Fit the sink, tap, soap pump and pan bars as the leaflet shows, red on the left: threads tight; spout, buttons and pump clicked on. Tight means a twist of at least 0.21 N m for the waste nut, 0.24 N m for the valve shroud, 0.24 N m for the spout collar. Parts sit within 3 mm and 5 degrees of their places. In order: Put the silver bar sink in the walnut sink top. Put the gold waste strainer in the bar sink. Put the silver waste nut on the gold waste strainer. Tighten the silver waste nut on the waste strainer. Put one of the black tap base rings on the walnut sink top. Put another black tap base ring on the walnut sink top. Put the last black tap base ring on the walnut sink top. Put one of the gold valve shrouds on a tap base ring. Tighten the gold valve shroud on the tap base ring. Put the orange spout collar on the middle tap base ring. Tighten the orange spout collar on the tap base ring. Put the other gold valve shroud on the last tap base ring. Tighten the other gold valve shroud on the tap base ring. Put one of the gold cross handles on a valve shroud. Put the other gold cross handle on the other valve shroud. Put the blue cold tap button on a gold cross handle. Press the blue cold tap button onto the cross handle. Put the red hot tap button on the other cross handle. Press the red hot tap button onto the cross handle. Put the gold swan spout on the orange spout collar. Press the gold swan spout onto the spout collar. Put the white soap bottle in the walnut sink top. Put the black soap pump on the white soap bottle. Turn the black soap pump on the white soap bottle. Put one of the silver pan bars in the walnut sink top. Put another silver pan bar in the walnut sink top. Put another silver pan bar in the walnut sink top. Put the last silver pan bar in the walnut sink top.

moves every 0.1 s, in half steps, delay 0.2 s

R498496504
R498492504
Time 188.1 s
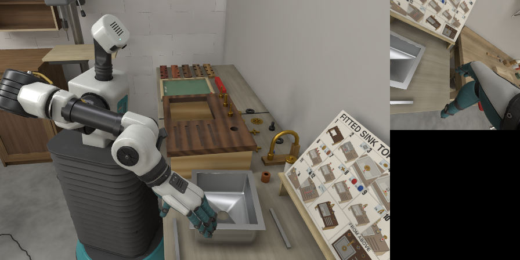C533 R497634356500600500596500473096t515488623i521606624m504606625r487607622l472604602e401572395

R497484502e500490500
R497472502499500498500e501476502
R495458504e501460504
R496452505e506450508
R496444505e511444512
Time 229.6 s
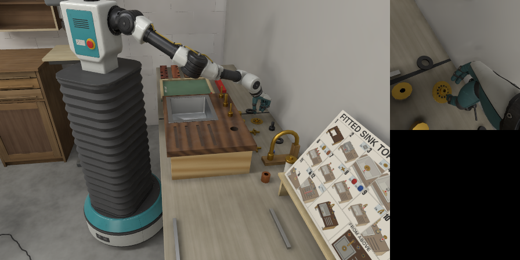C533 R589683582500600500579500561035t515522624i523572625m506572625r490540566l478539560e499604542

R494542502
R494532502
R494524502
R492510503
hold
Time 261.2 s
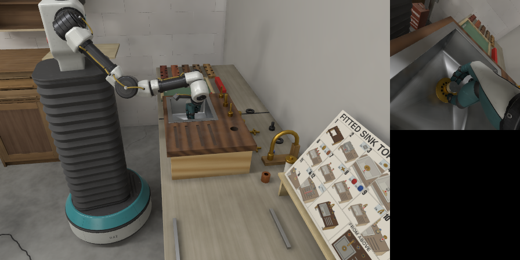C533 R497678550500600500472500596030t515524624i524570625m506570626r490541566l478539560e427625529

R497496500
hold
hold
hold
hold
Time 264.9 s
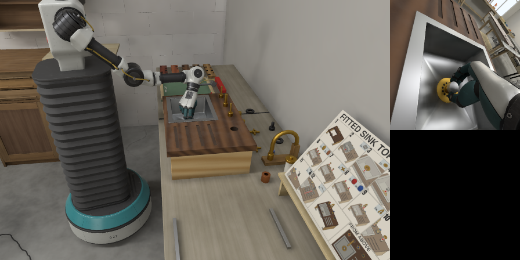C533 R496678550499600499463499407021t513528624i523565625m505564625r490542556l478541551e426625564

R498494501500498500500t503512497i499493498m500494498
R498494501500494500500t501503500i500498500m500499500
R500496503500480500500t500499500i500502500m500501500
R500496503500460500500t500497500i500504500m500503500
R500496503502428499500t500497499m500503499
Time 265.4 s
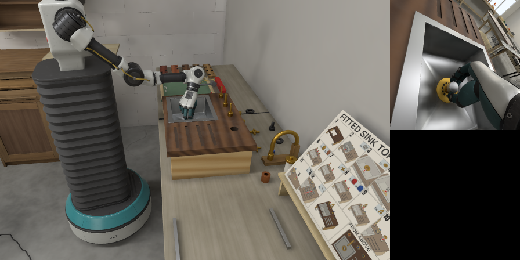C533 R496678550499600499464499407023t514527624i524566626m505564626r490542556l478541551e426625564

R497498502503400500500t500497500
R496498501500384500500
R496496501500380500500
R497496500500380500500m500501500r500499501l500500501
R497496500500380500500t501501500r500497503l501498503
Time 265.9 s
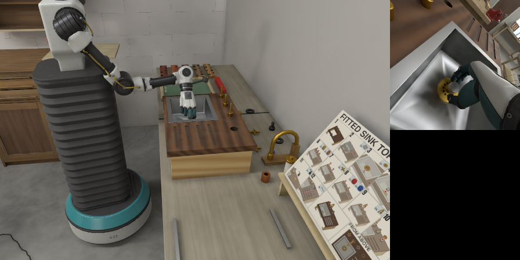C533 R497678550499600501516501401030t513523624i524569626m505569625r490542556l478541551e411637561

R498498501502380499500m501501500r500499506l500498505
R498498501502380499500t501501500r500499505l500499503
R498498501502382499500l500500502
R498496501502386499500t501500500r500500502l501500502
R500496503503386500500r500500502
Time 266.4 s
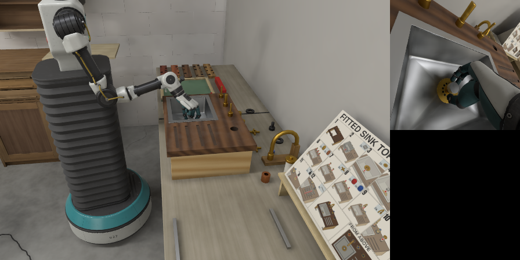C533 R496678550499600500596501472031t514524624i524570626m506569625r490540561l478539555e395645545

R498498501501386502500r500500502
R498498501501386502500r500500502l500500502
R498498501502386503500r500500502
R500496503502386503500l500500502
R500494503504386502500
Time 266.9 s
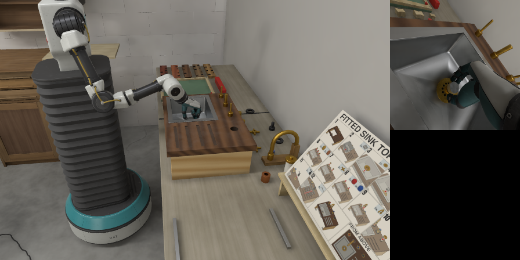C533 R496678550500600498577501564031t515524624i524570626m506570625r490540565l479539558e401640522

R498494501504384502500
R500494500502386503500
R497494502501408502500
R495492504501448502500
hold
